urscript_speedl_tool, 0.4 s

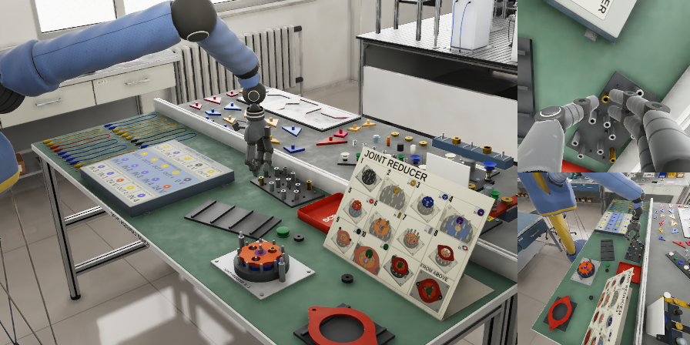R -46 831 1870, 0 100 0, 47 0 88, 16, tips 0 -20 177, 15 18 178, -15 18 178. Base. Camera 905, -2 41 91, 100 6 0

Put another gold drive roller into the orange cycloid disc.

speedl(in_tool([-0.011, -0.002, 0.068, 0.00, 0.00, 0.00]), a=5)
rq_move(243)
set_thumb([0.000, 0.013, 0.000])
set_index([0.000, -0.009, 0.000])
set_middle([0.000, -0.012, 0.000])
set_base([0.000, 0.000, 0.000])
